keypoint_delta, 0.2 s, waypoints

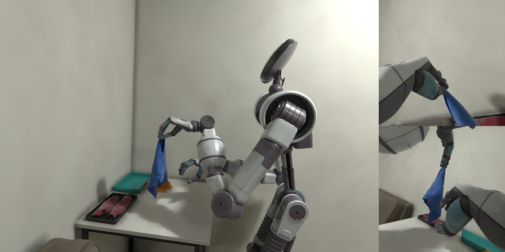R 13 515 1457, -65 62 -45, -65 -75 -10, 49, tips 21 23 153, 30 93 155, 6 93 154. L -134 261 1353, -70 70 -14, 69 72 13, 0, tips 20 -54 152, 35 -62 155, 5 -59 154. Base. Camera 704, 1 14 99, 100 -6 0

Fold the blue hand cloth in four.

R517493482470487509478469516t500500500i500499500m500500500 L501486500498498500498497500t504480491i494517493m501506496 B500500500
